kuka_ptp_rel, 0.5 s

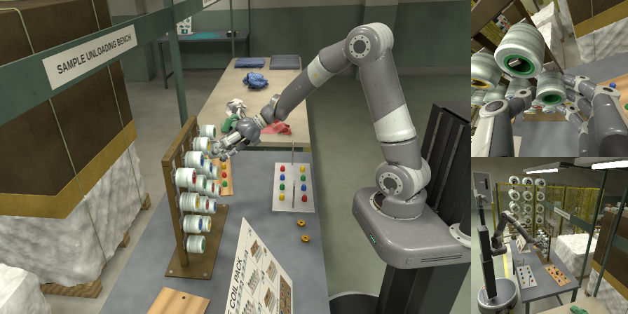R joints 57 19 7 117 72 53 -15, 584 -336 301, 85 10 -51, -20 -84 -50, 47, tips 0 -33 175, 30 31 177, 0 38 178, -30 23 176. Torso joints 761. Base. Camera 591 766 902, -5 -87 -50, -99 9 -5

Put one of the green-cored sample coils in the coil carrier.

PTP_REL {A1 -1.54, A2 -0.82, A3 -4.66, A4 -8.11, A5 -29.39, A6 10.38, A7 21.82}
GRIP(32.5)
SET_thumb({thumb_x 0.0, thumb_y -6.3, thumb_z 2.5})
SET_index({index_x 0.0, index_y 3.0, index_z 1.4})
SET_middle({middle_x 0.0, middle_y 2.8, middle_z 1.3})
SET_ring({ring_x 0.0, ring_y 4.1, ring_z 0.7})
